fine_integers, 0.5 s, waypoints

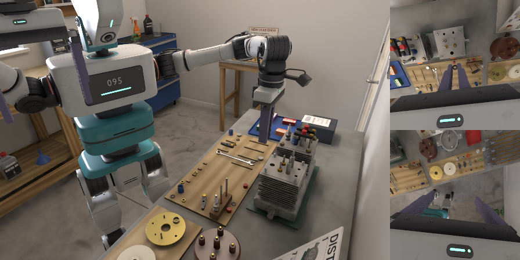R 420 -200 461, 0 0 -100, 0 -100 0, 128. L 517 310 243, -1 -1 -100, 40 -92 1, 16. Base. Camera 953 -205 652, -73 46 -50, 55 83 -5
41997,-19997,46070,-31406,19,-36,12800,51707,31028,24348,30648,6407,-132,1565,0,0,0

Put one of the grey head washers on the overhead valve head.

42007,-19995,46067,-31404,16,-22,12800,59503,39755,21278,30709,6559,72,1083,-4,1,0
